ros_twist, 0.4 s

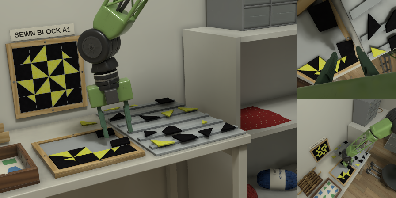R 881 144 42, -12 -4 -99, -75 -65 12, 54. Base. Camera 241 1071 442, 49 -83 -27, -87 -49 -5

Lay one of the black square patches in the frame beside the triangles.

twist: {linear: {x: -0.001, y: -0.001, z: -0.011}, angular: {x: 0.00, y: 0.00, z: 0.00}}
gripper: {position: 0.054}
cmd_vel: {linear: {x: 0.000, y: 0.000}, angular: {z: 0.000}}
